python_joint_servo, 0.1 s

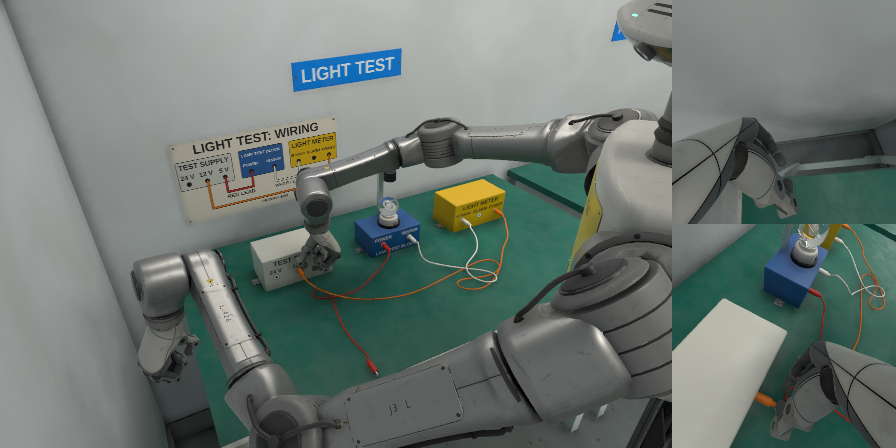R joints 70 36 -75 63 -105 80 -5, 715 -150 66, 44 32 -84, -53 -66 -53, 6, tips 17 35 121, 18 67 123, 7 47 72, -11 46 63. L joints 48 29 -27 76 39 -103 109, 745 256 109, -1 -54 -84, -19 -83 53, 9, tips 17 -33 122, 18 -69 124, 7 -47 80, -11 -43 71. Torso joints 772. Base. Camera 173 632 777, 43 -74 -52, -88 -48 -4
right.servo_j([1.214, 0.632, -1.313, 1.097, -1.839, 1.400, -0.085])
right.gripper.move(0.006)
right.move_thumb(0.017, 0.035, 0.121)
right.move_index(0.018, 0.067, 0.123)
right.move_middle(0.007, 0.047, 0.072)
right.move_ring(-0.011, 0.046, 0.063)
left.servo_j([0.830, 0.501, -0.471, 1.319, 0.689, -1.792, 1.904])
left.gripper.move(0.009)
left.move_thumb(0.017, -0.033, 0.122)
left.move_index(0.018, -0.069, 0.124)
left.move_middle(0.007, -0.047, 0.080)
left.move_ring(-0.011, -0.043, 0.071)
torso.move(0.772)
base.move(0.000, 0.000, 0.000)

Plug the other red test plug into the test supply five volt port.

right.servo_j([1.227, 0.662, -1.328, 1.193, -1.839, 1.426, -0.154])
right.gripper.move(0.008)
right.move_thumb(0.017, 0.034, 0.122)
right.move_index(0.018, 0.068, 0.124)
right.move_middle(0.007, 0.047, 0.079)
right.move_ring(-0.011, 0.045, 0.068)
left.servo_j([0.831, 0.501, -0.472, 1.316, 0.688, -1.790, 1.903])
left.move_thumb(0.017, -0.033, 0.123)
